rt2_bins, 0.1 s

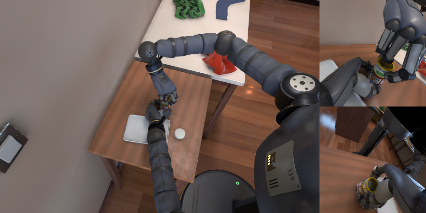R 466 -304 898, 0 0 -100, -81 58 0, 47, tips 15 16 124, 24 77 126, 6 78 126, -10 40 66, -22 39 60. L 470 -301 825, -43 -74 -52, -87 50 0, 39, tips 16 -16 124, 24 -70 125, 7 -70 125, -10 -43 55, -22 -42 51. Base. Camera 431 221 1628, 6 -54 -84, -98 -20 6

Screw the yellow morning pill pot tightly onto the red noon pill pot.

0 128 128 128 128 128 126 180 128 129 128 128 126 128 128 126 128 128 128 128 128 128 128 128 128 128 128 128 128 190 128 128 128 128 128 128 128 128 128 128 128 128 128 128 128 128 128 128
